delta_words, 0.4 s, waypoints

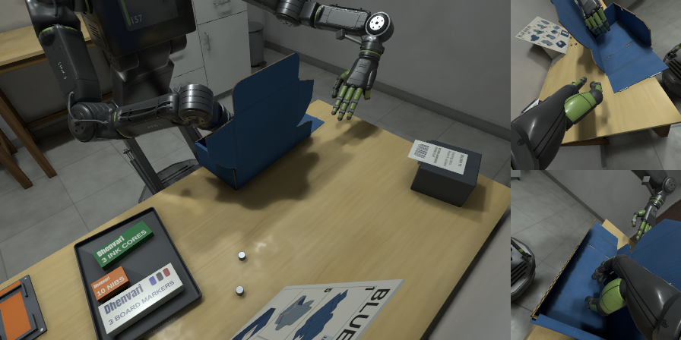R -73 503 601, -3 100 3, 73 0 68, 36, tips 15 21 124, 21 72 126, 4 73 125, -12 73 122, -28 75 109. L 263 498 786, 0 100 -1, 55 0 83, 47, tips 51 -87 76, 27 -145 95, 4 -153 102, -17 -145 97, -18 -39 55. Base. Camera 1327, -3 70 72, 100 5 0

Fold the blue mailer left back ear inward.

R right 1 down 29 near 1 tipaway 0 open 1t500499500i500499499m500500500r500500500l500500500 L right 0t500500500i500500500m500500500r500500500l500500500 B500500500
